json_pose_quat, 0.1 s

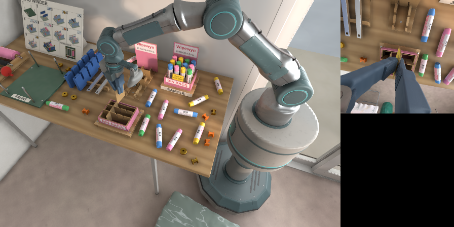R 702 166 155, 6 -1 -100, -99 13 -6, 2. Base. Camera 293 681 827, 18 -56 -80, -94 -34 2
{"arm": {"position": [0.702, 0.166, 0.155], "rotation": [0.018, -0.661, 0.750, -0.022], "gripper": 0.002}, "base": [0.000, 0.000, 0.000]}

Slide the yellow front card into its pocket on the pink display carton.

{"arm": {"position": [0.701, 0.186, 0.153], "rotation": [0.017, -0.773, 0.634, -0.028], "gripper": 0.000}}
